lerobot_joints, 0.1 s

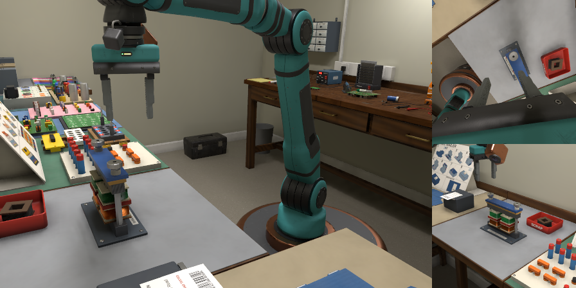R joints -3 14 72 0 94 124, 794 42 242, 0 0 -100, 86 -50 1, 60. Base. Camera 1139 605 390, -68 -67 -31, -70 71 1
{"j1.pos": -3.4, "j2.pos": 13.9, "j3.pos": 72.1, "j4.pos": -0.2, "j5.pos": 93.5, "j6.pos": 123.6, "grip.pos": 55, "forward.pos": 0.0, "left.pos": 0.0, "turn_left.pos": 0.0}

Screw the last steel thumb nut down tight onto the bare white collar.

{"j1.pos": -3.3, "j2.pos": 13.1, "j3.pos": 72.4, "j4.pos": -0.2, "j5.pos": 94.2, "j6.pos": 123.5, "grip.pos": 55, "forward.pos": 0.0, "left.pos": 0.0, "turn_left.pos": 0.0}
